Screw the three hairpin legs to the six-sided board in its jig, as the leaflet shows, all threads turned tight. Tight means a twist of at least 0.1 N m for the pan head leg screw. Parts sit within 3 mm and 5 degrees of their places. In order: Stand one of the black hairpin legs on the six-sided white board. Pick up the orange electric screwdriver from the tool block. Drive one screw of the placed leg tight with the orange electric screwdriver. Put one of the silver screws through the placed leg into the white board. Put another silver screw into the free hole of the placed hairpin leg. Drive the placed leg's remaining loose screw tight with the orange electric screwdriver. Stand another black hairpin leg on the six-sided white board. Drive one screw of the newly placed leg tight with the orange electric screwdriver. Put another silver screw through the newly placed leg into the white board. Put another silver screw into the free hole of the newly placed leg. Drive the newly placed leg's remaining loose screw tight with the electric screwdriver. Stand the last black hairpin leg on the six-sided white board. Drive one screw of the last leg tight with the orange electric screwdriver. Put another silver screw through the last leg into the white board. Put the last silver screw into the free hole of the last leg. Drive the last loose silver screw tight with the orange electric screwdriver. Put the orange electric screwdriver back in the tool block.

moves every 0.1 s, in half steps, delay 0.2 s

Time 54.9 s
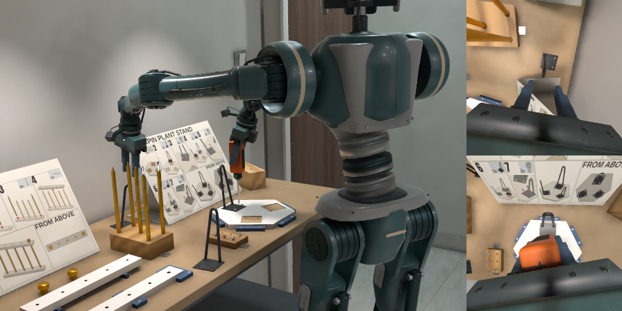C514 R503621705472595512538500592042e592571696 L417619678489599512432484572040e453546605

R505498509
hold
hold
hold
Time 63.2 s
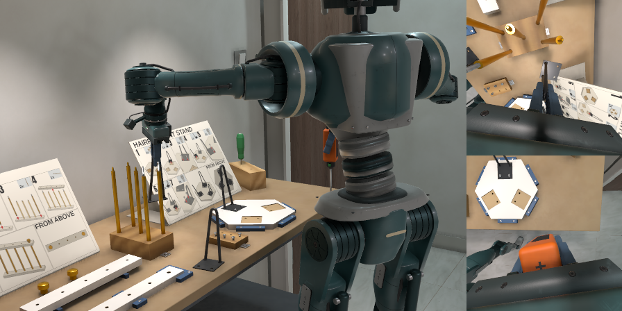C514 R580614705472595512540500592042e669565698 L444608657493599514460485590008e451539575

L623516501498534500500e494502533
L623518518498534498500e491500561
L618520528500532498500e496500581
L617524536500532498500e502504598
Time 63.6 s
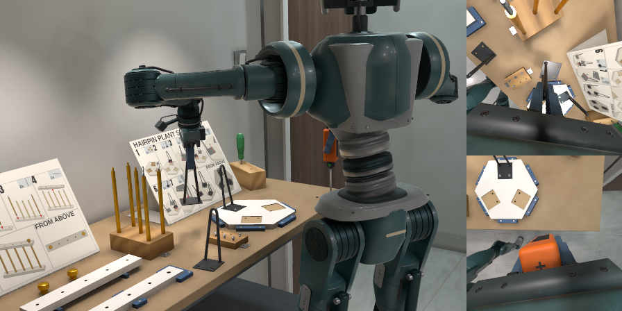C514 R580614705472595512540500591042e669565698 L470610653496599515484485598008e451540575

L613528539500530498500e511512607
L597538535500520500500e516522599
L578546529502512500500e520524584
L546546515
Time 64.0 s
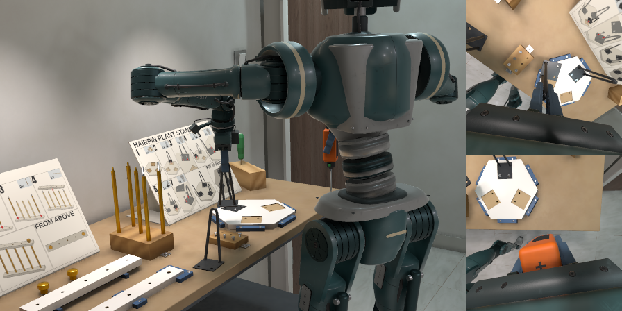C514 R580614705473595512540500591042e669565698 L496616661501599514507486599008e451541596

L517538504
L500522500
L498508500
hold
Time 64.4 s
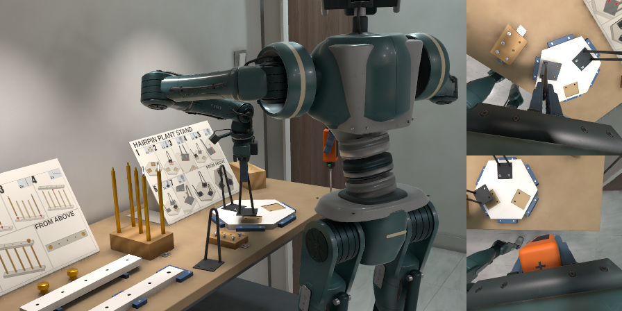C514 R580614705472595512540500592042e669565698 L507625665501599515512485598008e454547608

hold
hold
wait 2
L508504501
L517508504500498500500
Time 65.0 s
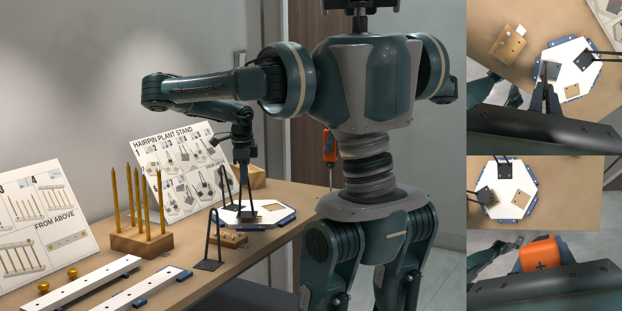C514 R580614705472595512540500591042e669565698 L507627665501599515512485598008e454547608

L519510506500496500500
L513510505
L506510501
L502508500
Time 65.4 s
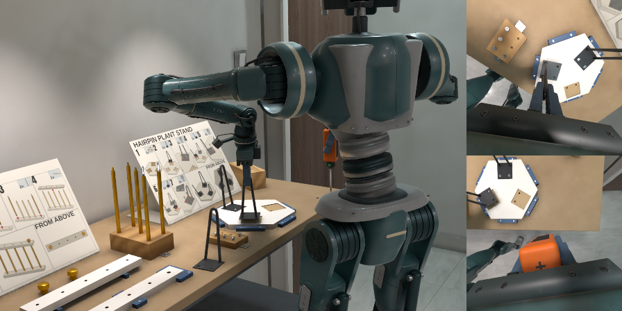C514 R580614705472595512540500591042e669565698 L510628666501599514511485598008e456549611

L500506500
L500506500
L502506500
L502506500
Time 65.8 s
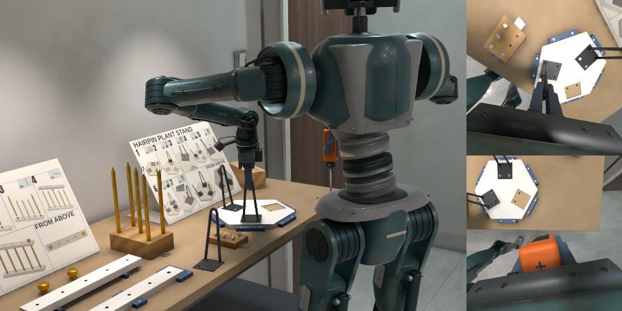C514 R580614705472595512540500591042e669565698 L510630666501599515511485598008e456550612

L500504500
hold
hold
L500502500500500500520
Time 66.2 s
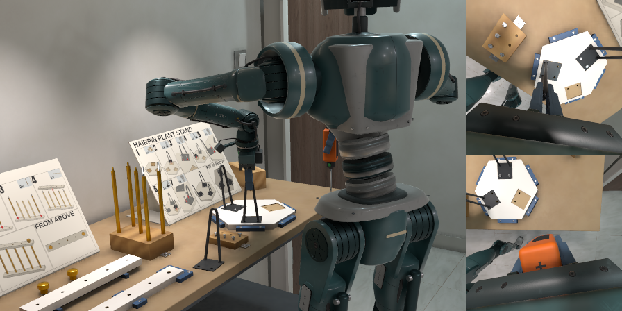C514 R580614705472595512540500592042e669565698 L510632666501599515511485598008e456551612

hold
hold
hold
hold
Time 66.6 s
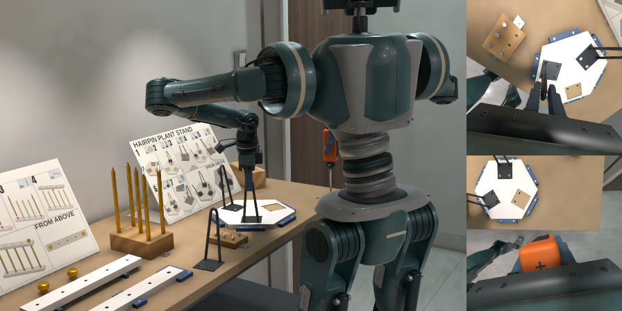C514 R580614705472595512540500591042e669565698 L510632666501599515511485598020e456551612

hold
L500480496
L497458492500500500494
L491434489498500500500e490458483
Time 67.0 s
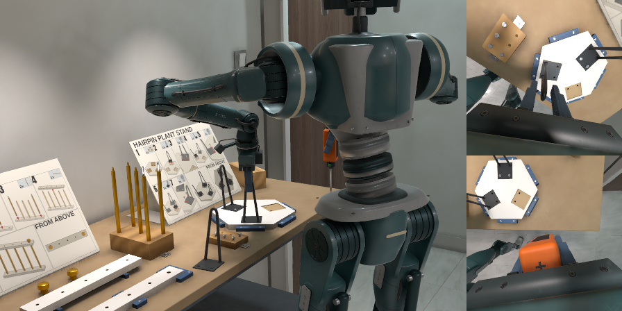C514 R580614705472595512540500591042e669565698 L510632666501599515511485598028e456551612

L482426484494500501500
L455470481488498501500
L431526480484498502500
L431564482484498500500
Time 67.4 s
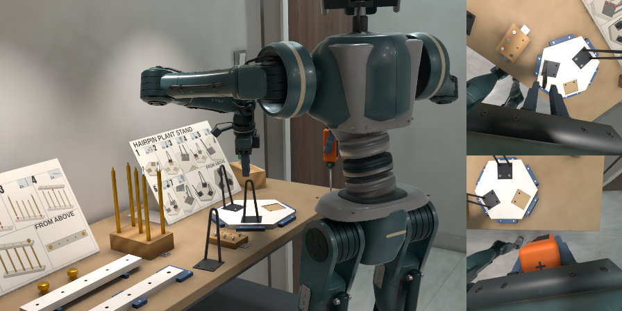C514 R580614705472595512540500591042e669565698 L507618663501599512510488599022e454544608

L450572488486498500500
L469560492
L479542494496500502500
L490520497
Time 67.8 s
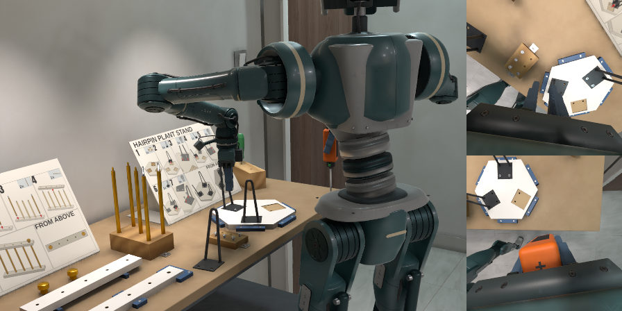C514 R580614705472595512540500591042e669565698 L495631660501600501509499600022e453547603

L498506498
L500500500
hold
B500500501
B501497506
B502491515
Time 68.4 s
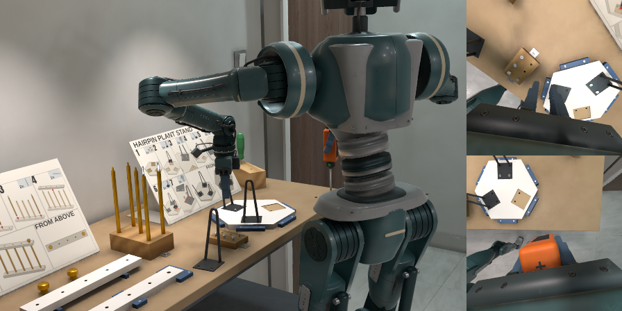C514 R580614705472595512540500591042e669565698 L493635659500600500509500600022e453549603

B504485525
B506479535
B508474543
B509470550
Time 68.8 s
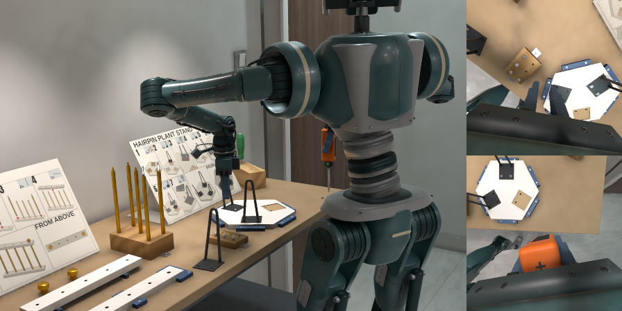C514 R578614707472595511536500593042e667565704 L493635657500600500505500600022e456549600

B509468555
B510466558
B511466559
B511466559
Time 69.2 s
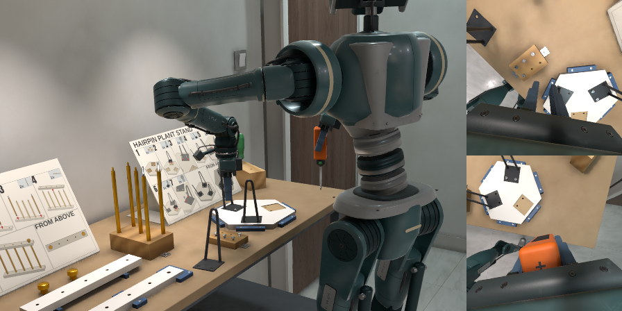C514 R571614714471595507522500597042e660565724 L494635653500600500490500599022e466549590

B509469555
B508472549
B507475542
B506480534
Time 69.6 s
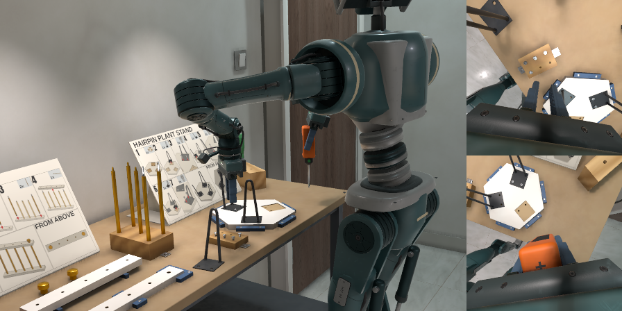C514 R562614721470595501505500600042e648565746 L497635647500600500473500596022e480549580

B504486525
R500498498 B502492515
hold
hold
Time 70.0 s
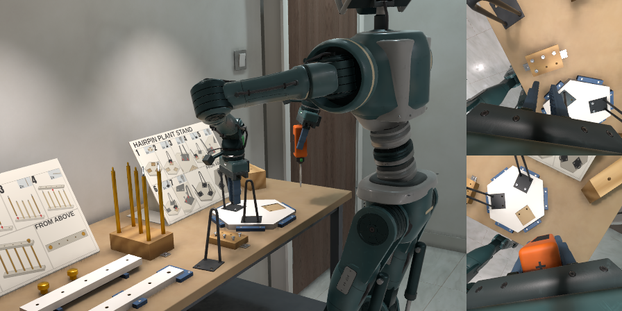C514 R556614724470595498494500600042e638565759 L499635644500600500462500593022e489549576

hold
hold
hold
L488508499502512498500
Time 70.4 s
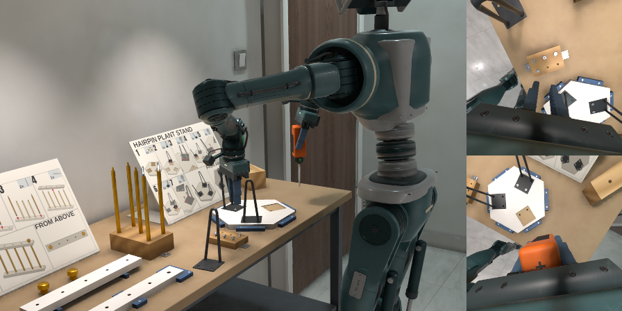C514 R555614724470595498493500600042e637565759 L499635643500600500462500592022e490549575

L476518499503526494500
L469522496503540492500
L469522496503550490500
L471524497501554488500
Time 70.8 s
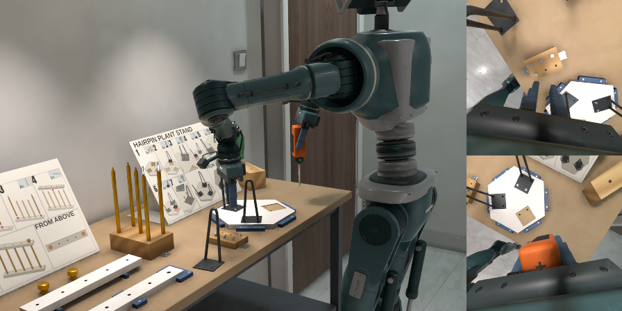C514 R555614724470595498493500600042e638565759 L496638643503600501474500597022e490550575

L473526497501554488500
L473526495499554488500
L475528495499556488500
L477532497499554490500
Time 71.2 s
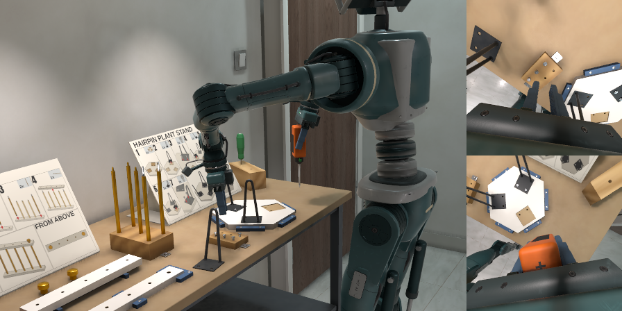C514 R555614724470595498493500600042e638565759 L489643642512599498514500599022e490552577

L479536496497548490500
L488536497497530494500e500516530
L496532498500512498500e500510520
L500520498e501506508
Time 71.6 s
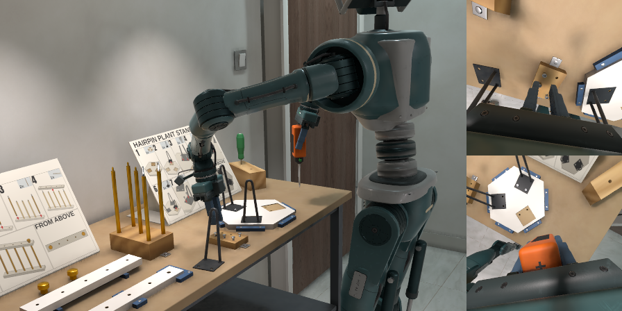C514 R555614724470595498493500600042e638565759 L485650641518598490549500587022e490556584

Le500504502
hold
hold
hold
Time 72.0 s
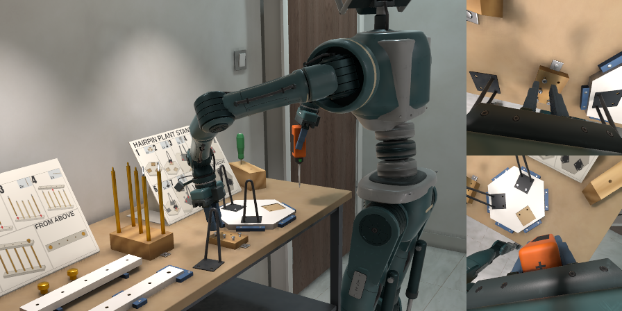C514 R555614724470595498493500600042e637565759 L485654641518598490551500586022e490558586

hold
L500508498
L500516498498502502500
L500518500
L500516500500500500500
L500512498
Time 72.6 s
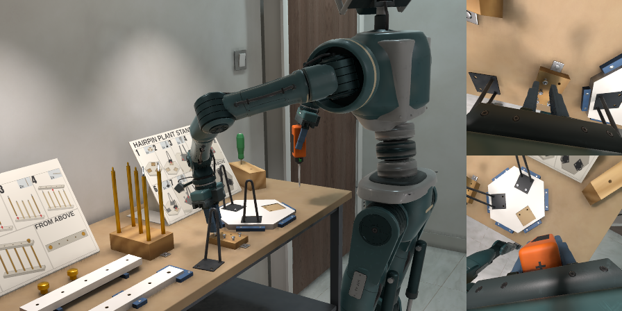C514 R555614724470595498493500600042e637565759 L485655641518598489551500586022e490559587

L500506500
hold
hold
L500500500500500500478
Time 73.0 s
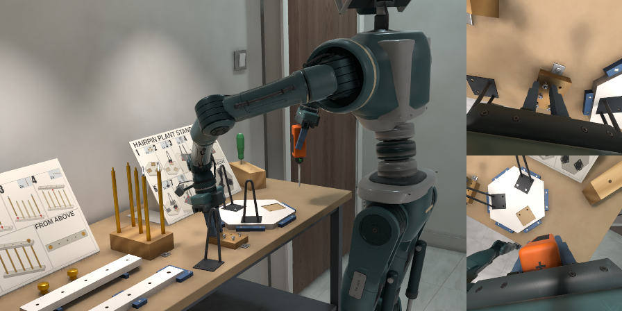C514 R555614724470595498493500600042e637565759 L484658641518598489551500586022e490560588

hold
hold
hold
hold
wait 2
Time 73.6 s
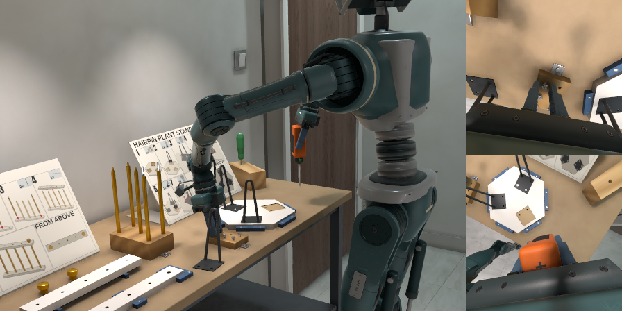C514 R555614724470595498493500600042e637565759 L484658641518598489551500586016e490560588

hold
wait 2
L500478500
L502452502500502500500
L505424511500512500500
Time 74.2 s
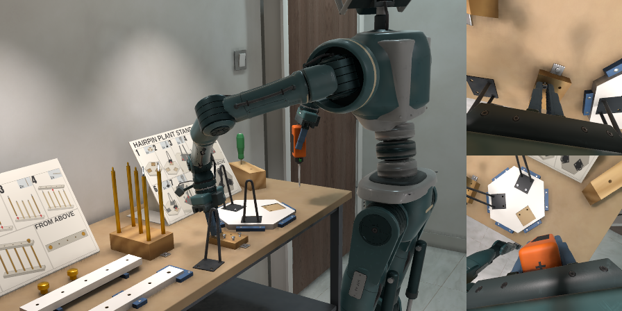C514 R555614724470595498493500600042e637565759 L485658641518598489551500586009e490560588

L513408527500524500500
L525416557500536500500
L538438582498546500500
L546464601498550498500
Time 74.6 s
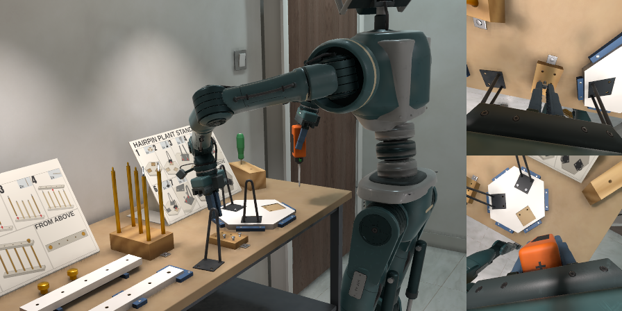C514 R555614724470595498493500600042e637565759 L486643644516598488559500581009e489553586

L553484608500550498500e511500611
L563496603500550500500e519500612
L573504592502550502500
L586522558502548500500
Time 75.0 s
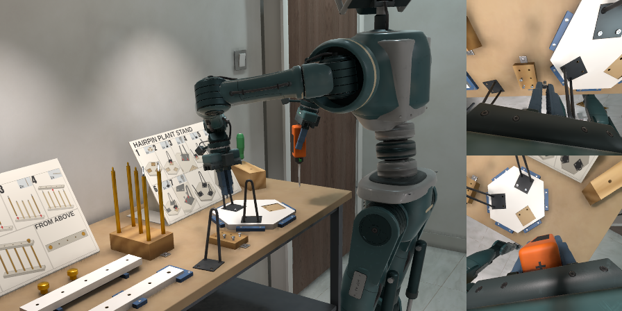C514 R555614724470595498493500600042e637565759 L495634664512598482584500555009e489550605

L588540526502546500500
L563570507500538500500
L530588502500528500500
L510578499500516500500
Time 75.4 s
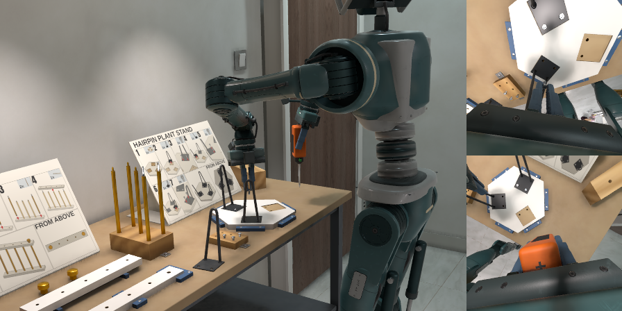C514 R555614724470595498493500600042e637566760 L513639678504598479598501521009e495554623

L502552500
L500526500502500500500
hold
hold
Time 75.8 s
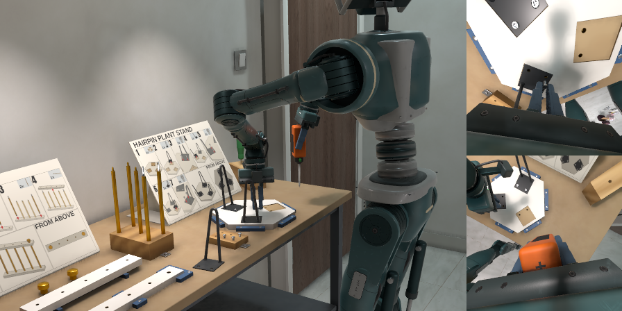C514 R555614724470595498493500600042e637566760 L517654678501598479600501507009e499563627

hold
hold
L498502500
L498506502
L500508502
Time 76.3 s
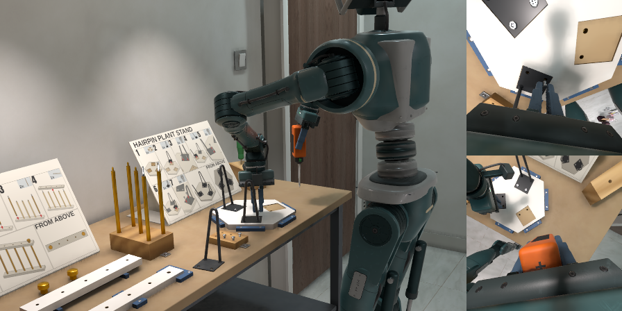C514 R555614724470595498493500600042e637566760 L517655678501598479600501507009e499563627

L502510500
L500510498
L500512500
L500510500
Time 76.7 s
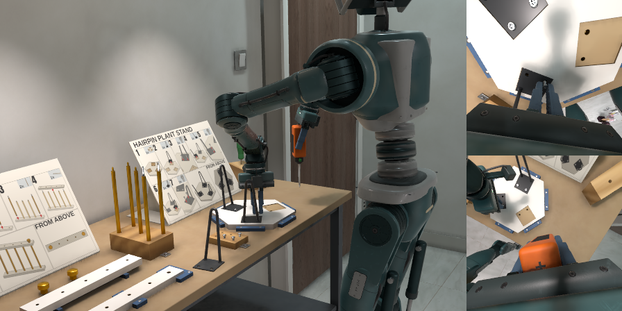C514 R555614724470595498493500600042e637566760 L517657678501598479600500507009e500564628

L500508500
hold
hold
hold
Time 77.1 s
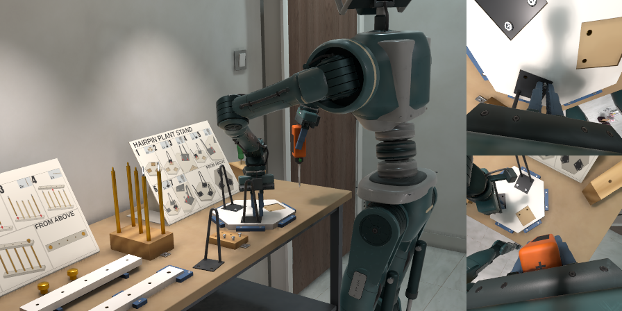C514 R555614724470595498493500600042e637566760 L517659679501598479600500507009e501566628

L498502500500500500512
hold
hold
hold
hold
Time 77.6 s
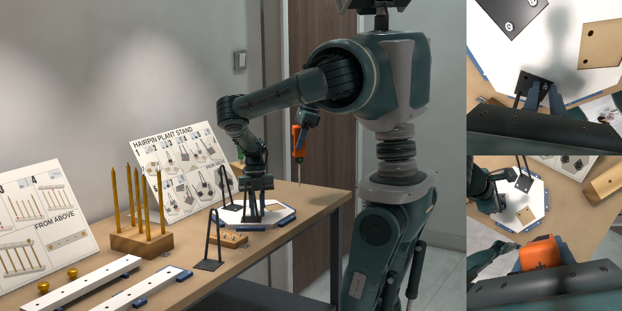C514 R555614724470595498493500600042e637566760 L516659679501598479600500507021e501566628

hold
L500478498
L498454498
L486428498500498500500
L471414493500496500500
L440426485500492500500
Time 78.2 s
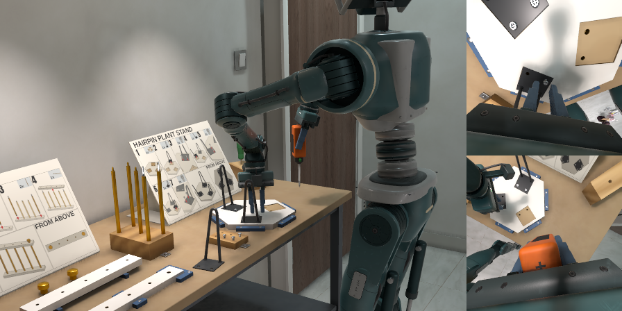C514 R555614724470595498493500600042e637566760 L516655678501598479600500507021e499563627

L411452476500492500500
L395482466500492498500
L396502454500490498500
L421514429500490500500
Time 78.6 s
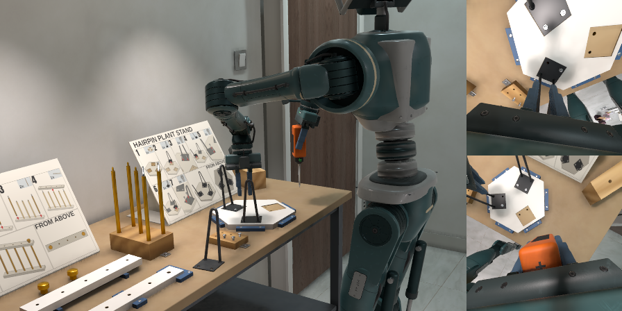C514 R555614724470595498493500600042e638566760 L504639675502598480599501512021e493554619

L452516405500490500500e482492418
L487516389500492500500e485486405
L511518388500492500500
L520528397498492500500
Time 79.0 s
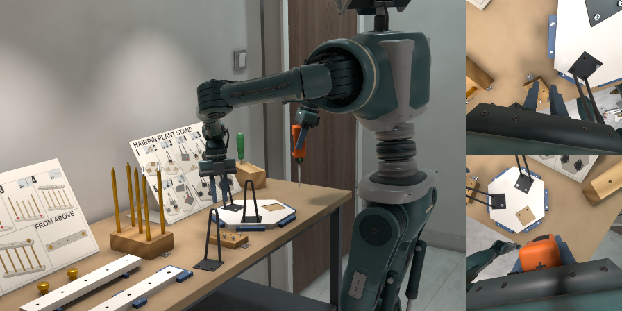C514 R555614724470595498493500600042e638565760 L487641660504598480598500519021e489553605

L520538417
L514544450500498500500
L506538481
L500522496
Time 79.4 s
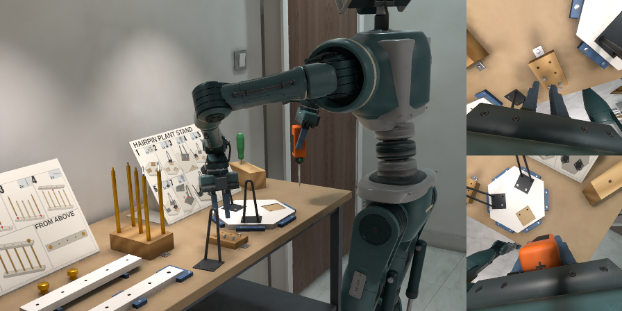C514 R555614724470595498493500600042e638565759 L490647638505598480597500524021e489552587

L500508500
hold
hold
hold
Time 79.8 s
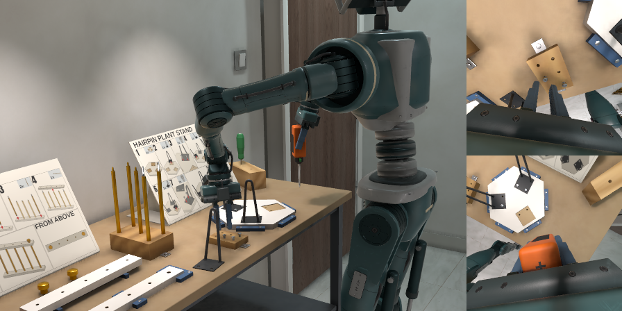C514 R555614724470595498493500600042e638565759 L490653636505598480597500524021e489555586

L500510500
L498522500
L500526498
L500522500
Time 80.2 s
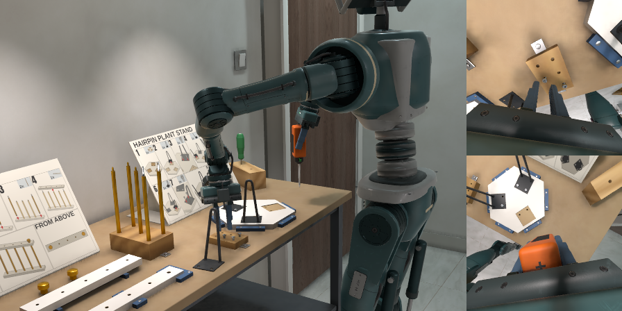C514 R555614724470595498493500600042e637565759 L490654636505598480597500524021e489555586

L500514500
L500508500
hold
hold
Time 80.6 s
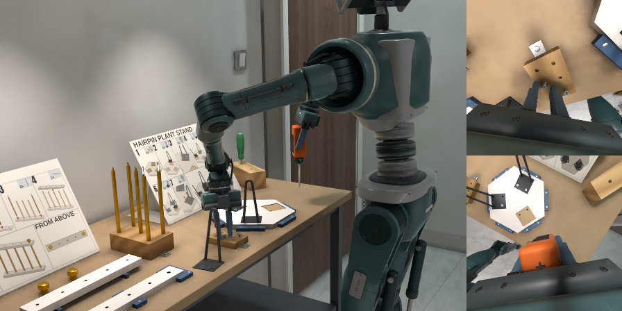C514 R555614724470595498493500600042e637565759 L490658636505598480597500524021e490558587

L500500500500498500478
hold
L500500500500500500500
hold
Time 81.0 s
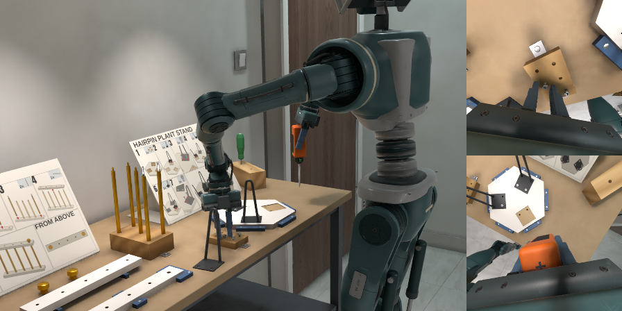C514 R555614724470595498493500600042e637565759 L490659636505598480597500525017e490558588

hold
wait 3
L500480500
L500458504
L497440523500504500500
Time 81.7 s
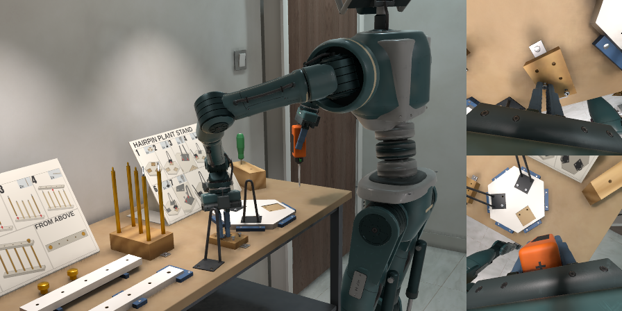C514 R555614724470595498493500600042e638565759 L490659636505598480597500525009e490558588

L493434545500508500500
L492434571500514500500e492466553
L492442588498518500500e496476571
L504450598498518500500e502484584
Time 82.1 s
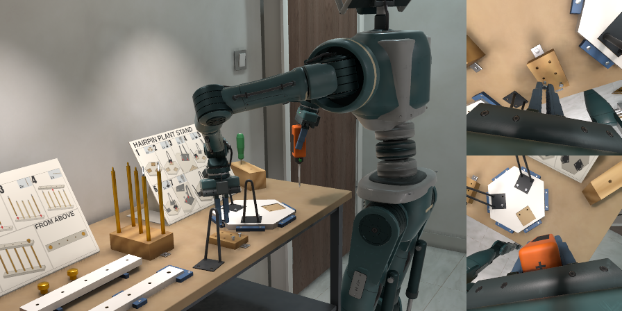C514 R555614724470595498493500600042e638565759 L490647641504598480598500522009e489553588

L520460600500518500500
L541474594500518500500
L562492583500520500500
L569524572502520500500
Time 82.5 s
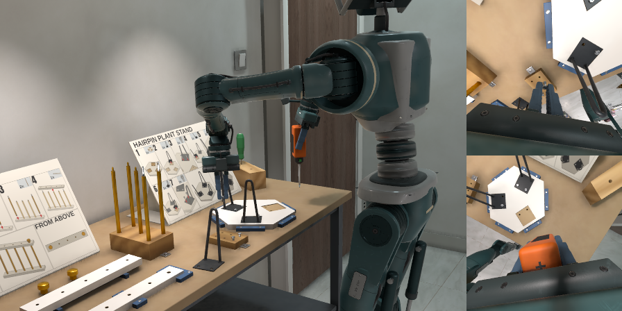C514 R555614724470595498493500600042e637566760 L491636661502598479600500509009e489549606

L561554557502518500500
L539576536500514500500
L520580518500508500500
L509566505502504500500
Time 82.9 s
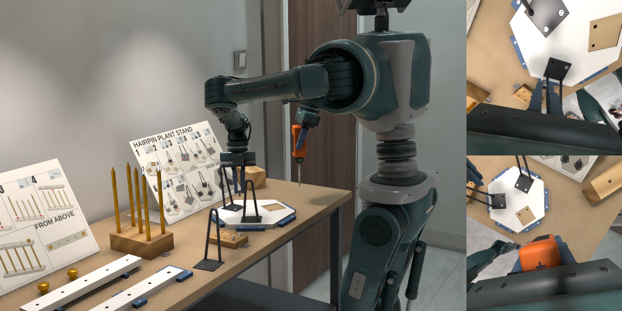C514 R555614724470595498493500600042e637566760 L504640677499598479600500494009e494554622

L502544502
L498522500
hold
hold
